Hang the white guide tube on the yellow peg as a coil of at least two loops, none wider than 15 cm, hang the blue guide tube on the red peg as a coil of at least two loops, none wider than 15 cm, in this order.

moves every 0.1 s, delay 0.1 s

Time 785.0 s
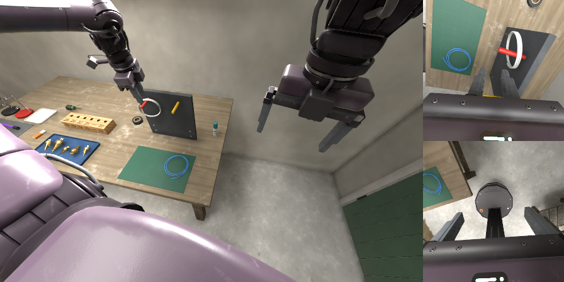C551 R540556300500600500590500457110e587488240 L431585377502599515502485599028e406502295

L488497518502512501500
L492498512502509501500
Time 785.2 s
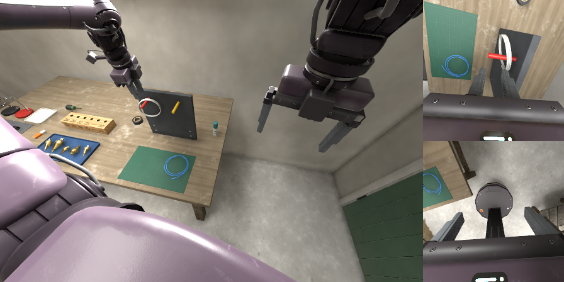C551 R540556299500600500590500457110e587488240 L428584382503599516513484598028e408501297

L496499506502505501500
L498499501501502500500
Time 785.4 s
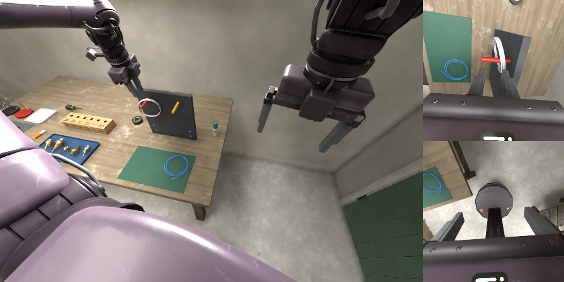C551 R540556299500600500590500457110e587488240 L426584385503599517519483597028e409501298

hold
hold
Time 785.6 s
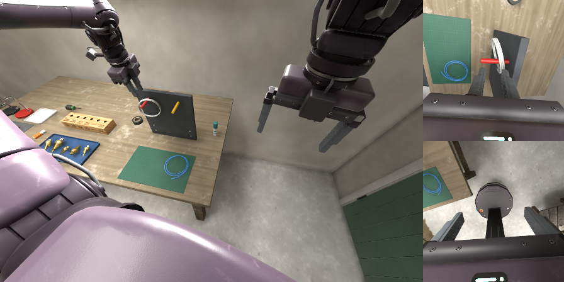C551 R540556299500600500590500457110e587488240 L426584385504598517520483597028e409501298

hold
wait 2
L501498497
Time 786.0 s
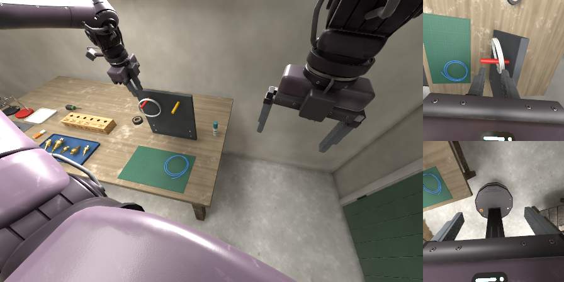C551 R540556299500600500590500457110e587488240 L426584385504598517520483597028e409501298

L502498497
L501498497
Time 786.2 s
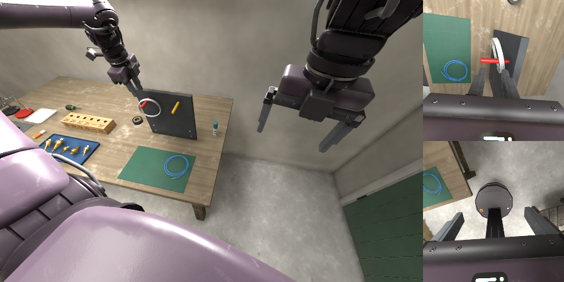C551 R540556299500600500590500457110e587488240 L426584385504598517519482597028e409501298

hold
hold
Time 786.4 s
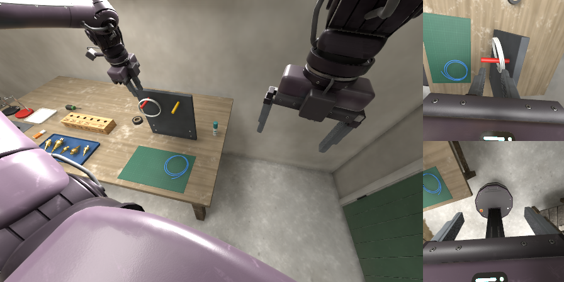C551 R540556299500600500590500457110e587488240 L426584385504598517519482597028e409501298

L499502500
L497506503
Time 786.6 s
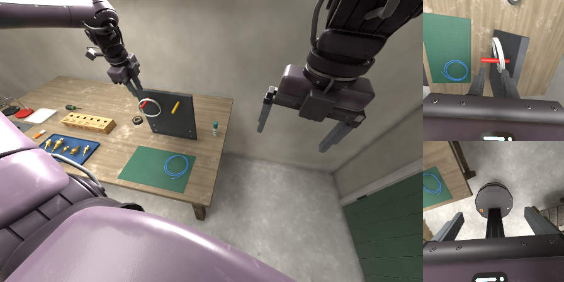C551 R540556299500600500590500457110e587488240 L426584385504598517519482597028e409501298

L494511507500501500500
L492516510
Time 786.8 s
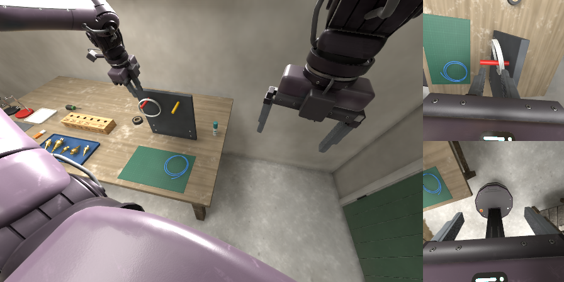C551 R540556299500600500590500457110e587488240 L425586386504598517520483596028e409502299

L492520510500501500500
L493521509500502500500
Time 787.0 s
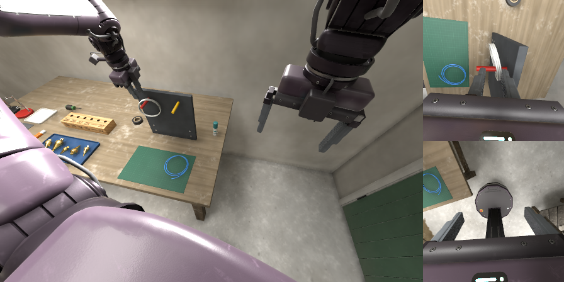C551 R540556299500600500590500457110e587488240 L424589388504599517520483596028e410504301

L495520506
L498518502
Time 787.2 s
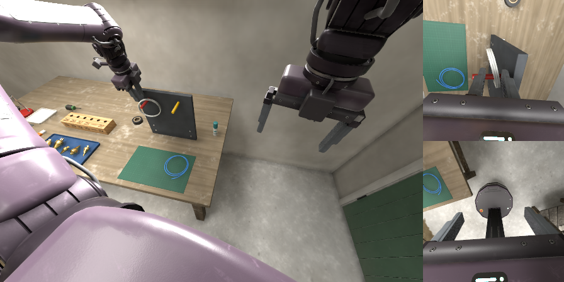C551 R540556299500600500590500457110e587488240 L422595391504599516522483596028e410506304

L500515499
L500512498
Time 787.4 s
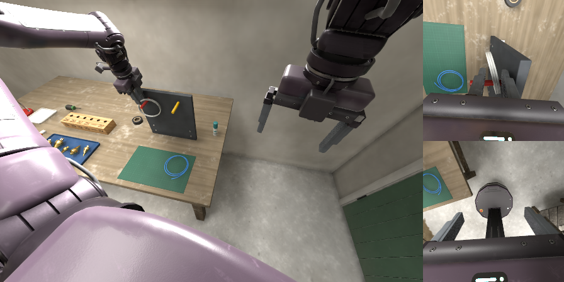C551 R540556299500600500590500457110e587488239 L421599391504599516522483596028e410508305

L501507499
L501504499
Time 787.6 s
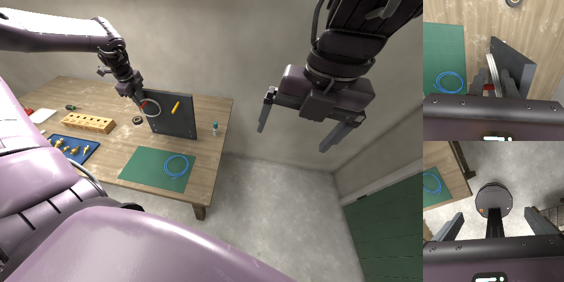C551 R540556299500600500590500457110e587488240 L421602392504599516522483596028e410509306

hold
L500500498
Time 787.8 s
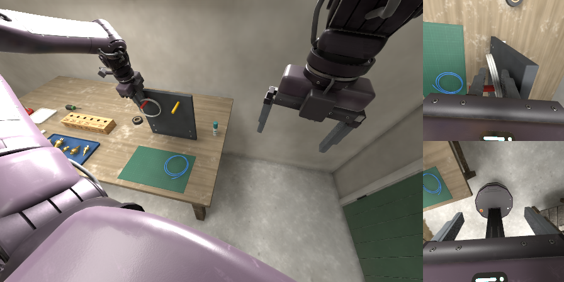C551 R540556299500600500590500457110e587488240 L421603392504599516522483596028e410510307

hold
hold
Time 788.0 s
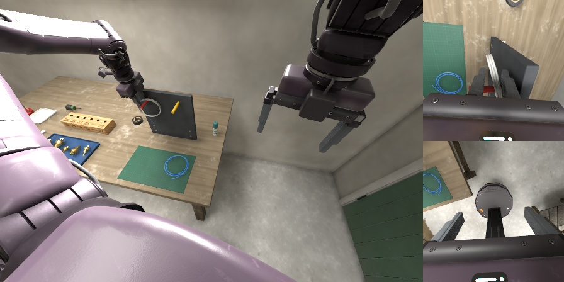C551 R540556299500600500590500457110e587488240 L421603392504599516522483596028e409510307

L501498498500500501472
hold
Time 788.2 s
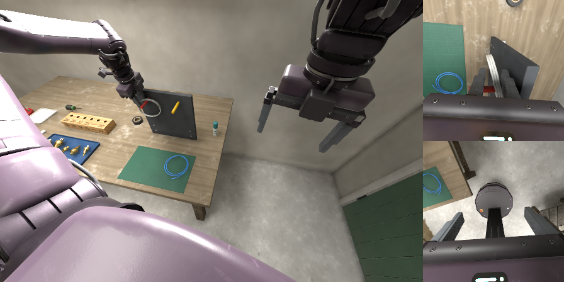C551 R540556299500600500590500457110e587488240 L421603392504599516522483596028e409510307

hold
hold
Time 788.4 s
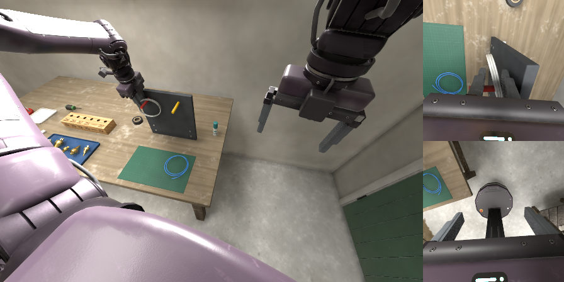C551 R540556299500600500590500457110e587488240 L422603392503599516522483596028e410510307

hold
hold
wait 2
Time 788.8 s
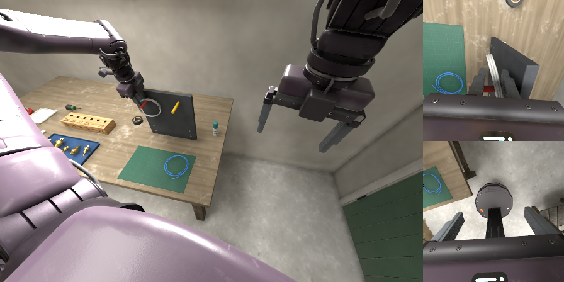C551 R540556299500600500590500457110e587488240 L422603392503599516522483596028e410510307

hold
hold
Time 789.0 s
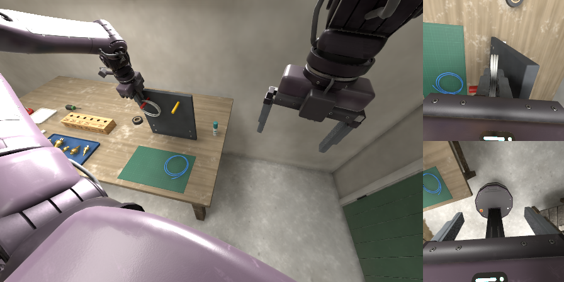C551 R540556299500600500590500457110e587488240 L422603392503599516522483596005e410510307

L500499498
L500497497
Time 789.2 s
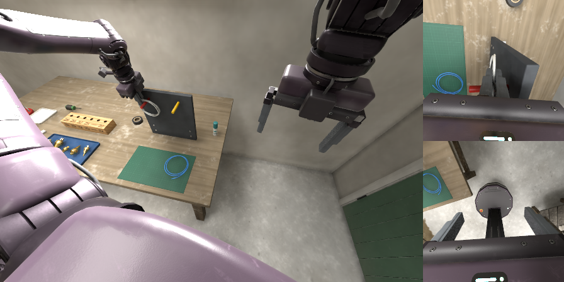C551 R540556299500600500590500457110e587488240 L422603392503599516522483596004e410510307

L499494495
L499489491
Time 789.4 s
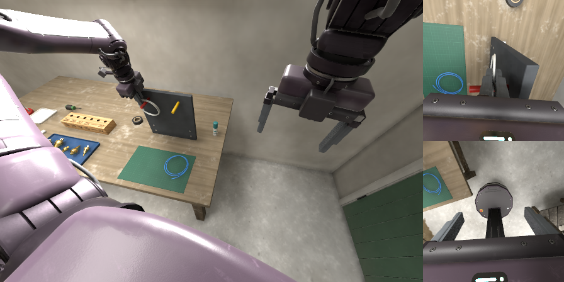C551 R540556299500600500590500457110e587488240 L421603392503599516522483596004e410510306

L498486486499500500500
L496485476497500501500
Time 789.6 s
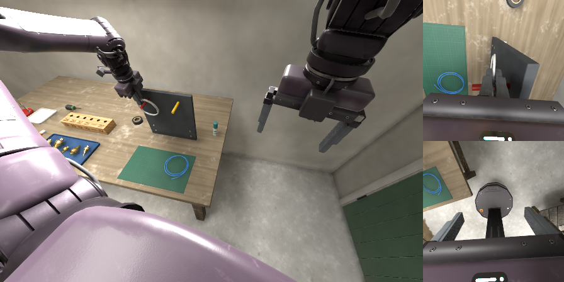C551 R540556299500600500590500457110e587488239 L421601390503599516522483596004e409509305

L496485469495500501500
L503489466495500501500
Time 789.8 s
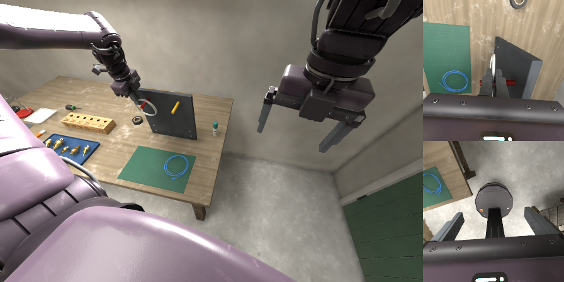C551 R540556299500600500590500457110e587488240 L420598386503599515522485596004e407507302

L512493467495500501500
L525496473496500501500
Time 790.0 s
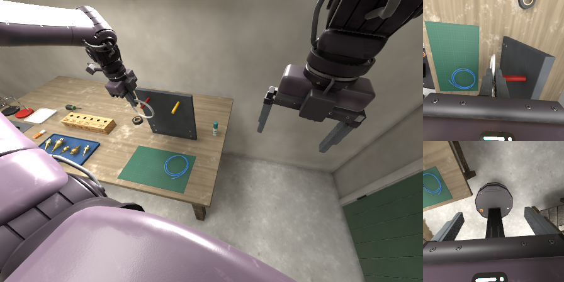C551 R540556299500600500590500457110e587488240 L420595379502599511522489597004e405505298

L536497480497500501500
L545498485
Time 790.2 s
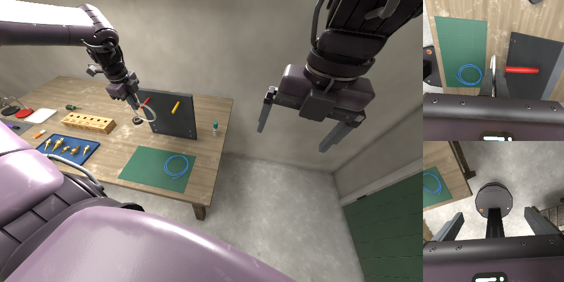C551 R541556299500600500590500457110e588488240 L425594373502600508522492597004e405504296

L548499488
L543499489
